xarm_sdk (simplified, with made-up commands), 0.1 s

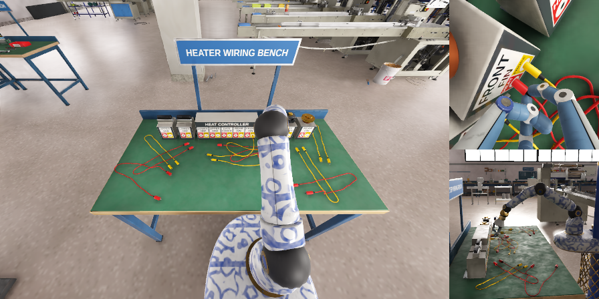R 705 -110 47, 44 0 -90, -90 -2 -44, 20, tips 0 27 100, 9 10 144, -8 9 144. Base. Head 0 49. Camera 17 151 711, 66 0 -75, 0 -100 0
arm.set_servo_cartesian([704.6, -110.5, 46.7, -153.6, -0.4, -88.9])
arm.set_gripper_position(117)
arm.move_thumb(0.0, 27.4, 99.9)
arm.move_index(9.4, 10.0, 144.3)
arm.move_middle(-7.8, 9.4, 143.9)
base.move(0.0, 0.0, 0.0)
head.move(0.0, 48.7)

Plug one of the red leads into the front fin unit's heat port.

arm.set_servo_cartesian([714.7, -110.4, 48.6, -152.9, -0.5, -88.9])
arm.set_gripper_position(47)
arm.move_thumb(0.0, 28.0, 100.5)
arm.move_index(-1.6, 3.3, 138.1)
arm.move_middle(3.7, 2.2, 136.9)
base.move(0.1, 0.1, 0.0)
